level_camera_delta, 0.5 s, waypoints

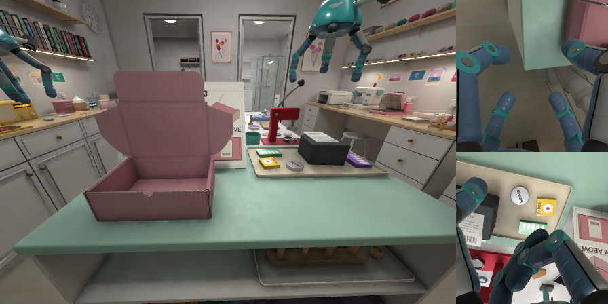R 206 -14 370, 0 100 0, -86 0 52, 103, tips 0 -58 123, -17 0 79, 0 59 123, 10 0 104. L -409 22 316, 20 98 0, 67 -14 72, 64, tips 0 43 124, 34 0 124, 0 -34 124, -34 0 124. Base. Head -14 24. Camera 260, 0 41 91, 100 0 0

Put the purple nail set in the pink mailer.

R604544533500543500499t500500500i500500501m500500500r501500499 L500500499500500500467t500484498i481500497m500519497r519500497 B500500500
